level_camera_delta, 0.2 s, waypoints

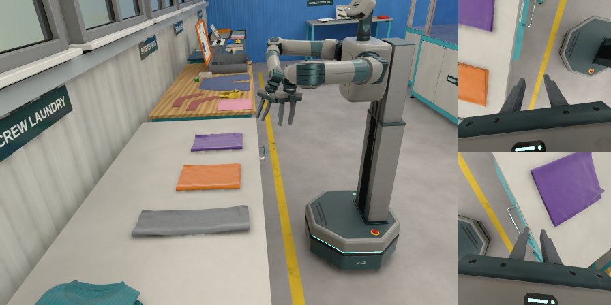R 143 712 1828, -37 93 -8, -77 -26 59, 29. L 248 642 1554, -11 99 -3, 93 11 35, 47. Base. Camera 1632, -3 46 89, 100 6 0

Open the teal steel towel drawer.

R530515489513483510500 L501493479503514497500 B500500500
